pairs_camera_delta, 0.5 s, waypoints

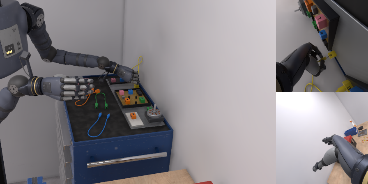R -175 -37 1084, 91 -10 41, 42 16 -90, 96, tips 15 -12 123, 21 106 124, 4 106 125, -13 107 122, -28 104 102. L 2 -67 1872, 74 15 65, -53 -48 71, 0, tips 18 -35 107, 18 -55 109, 7 -45 63, -10 -43 56, -22 -42 51. Base. Camera 841, 6 -89 -45

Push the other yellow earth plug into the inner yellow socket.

R: position x=+1 y=+0 z=+0 | L: position x=+0 y=+1 z=+1 rotation rx=+0.0 ry=-0.1 rz=+0.2 grip=-1 thumb thumb_x=+3 thumb_y=-23 thumb_z=-18 index index_x=+5 index_y=+21 index_z=-16 middle middle_x=+0 middle_y=+0 middle_z=+1 ring ring_x=+0 ring_y=+1 ring_z=+0 little little_x=+1 little_y=+0 little_z=+0 | base forward=+0 left=+0 turn_left=+0.0
